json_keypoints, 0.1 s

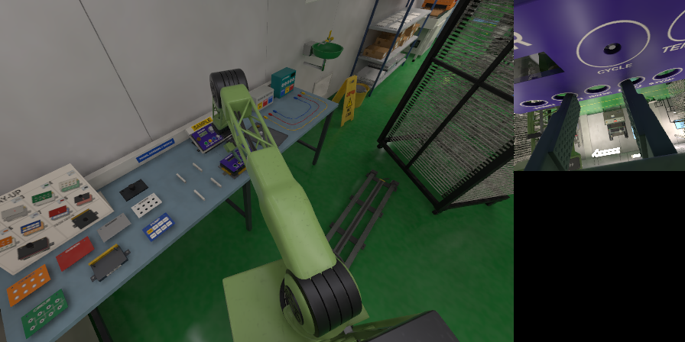R 861 -13 57, -63 -37 -68, 51 -86 0, 46. Base. Camera 15 171 934, 63 -20 -75, -30 -95 0
{"arm": {"points": [936.5, 31.7, 138.2, 843.9, 15.1, 56.7, 877.9, -41.6, 56.5]}, "base": [0.0, 0.0, 0.000]}

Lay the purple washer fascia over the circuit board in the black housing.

{"arm": {"points": [939.3, 33.3, 132.3, 846.6, 11.1, 54.2, 875.6, -37.2, 53.8]}}
